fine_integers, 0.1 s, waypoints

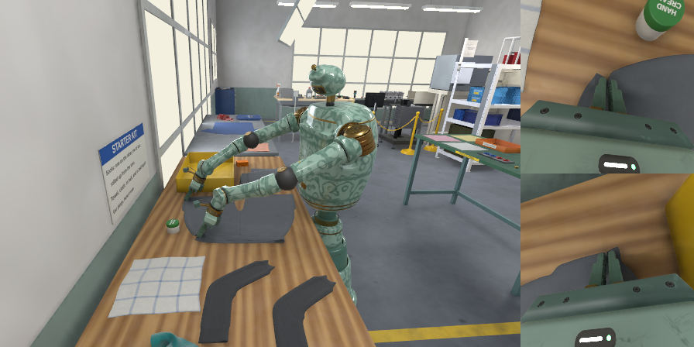R 692 -325 824, 53 -11 -84, -21 -98 -1, 7. L 656 47 820, 49 -10 -87, -22 -98 -1, 7. Base. Camera 723 1132 1518, -28 -89 -36, -96 29 2
69203,-32496,82447,29497,-3231,8609,655,65567,4655,82026,29697,-3272,7980,651,0,0,0

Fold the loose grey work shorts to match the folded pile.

68816,-32429,83605,29561,-3187,8592,806,65343,4706,82670,29649,-3308,7918,792,25,-4,1
